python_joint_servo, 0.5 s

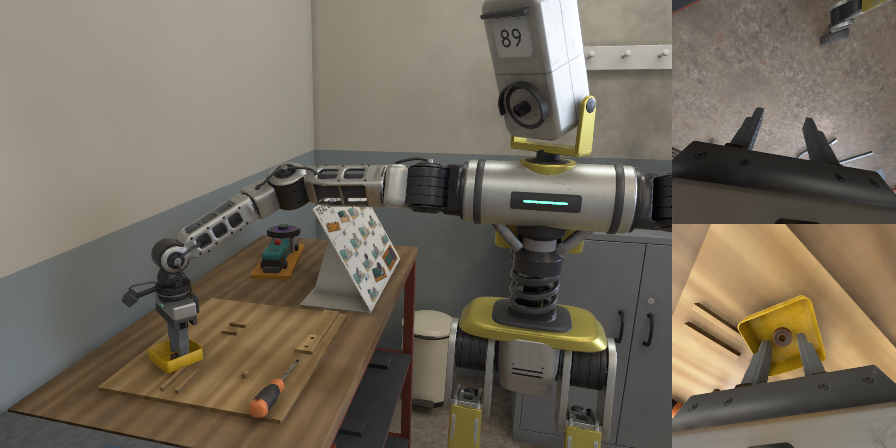R joints 108 90 -137 57 -74 66 -2, 271 -693 32, 0 0 -100, -56 -83 0, 36. L joints 116 62 -122 113 98 -78 107, 403 289 153, 0 0 -100, -88 48 0, 55. Torso joints 467. Base. Camera 1110 -44 584, -91 -32 -27, -33 94 -1
right.servo_j([1.887, 1.570, -2.386, 1.003, -1.290, 1.153, -0.029])
right.gripper.move(0.036)
left.servo_j([2.028, 1.090, -2.126, 1.964, 1.707, -1.359, 1.867])
left.gripper.move(0.055)
torso.move(0.467)
base.move(0.000, 0.000, 0.000)

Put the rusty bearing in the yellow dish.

right.servo_j([1.920, 1.704, -2.079, 1.164, -1.553, 1.402, 0.067])
left.servo_j([2.027, 1.091, -2.127, 1.964, 1.706, -1.358, 1.867])
